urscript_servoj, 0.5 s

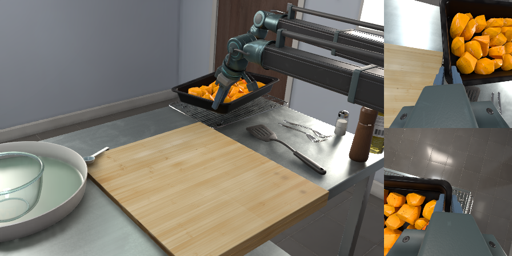R joints 54 233 233 13 -67 -22, 658 -919 101, 39 -20 -90, -56 -83 -6, 18. L joints -46 226 238 6 -63 13, 710 -551 106, 25 -39 -89, -55 -81 20, 17. Torso joints 731. Camera 686 668 599, 8 -90 -43, -99 -10 3
servoj([0.9384, 0.233, 0.233, 0.2192, -1.1663, -0.3778]) # right
rq_move(198) # right
servoj([-0.8066, 0.226, 0.238, 0.1029, -1.0971, 0.2355]) # left
rq_move(199) # left
set_torso([0.731])

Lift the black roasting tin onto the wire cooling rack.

servoj([0.9409, 0.234, 0.234, 0.2060, -1.1453, -0.3746]) # right
rq_move(255) # right
servoj([-0.8109, 0.229, 0.236, 0.1046, -1.0925, 0.2308]) # left
rq_move(255) # left
set_torso([0.732])
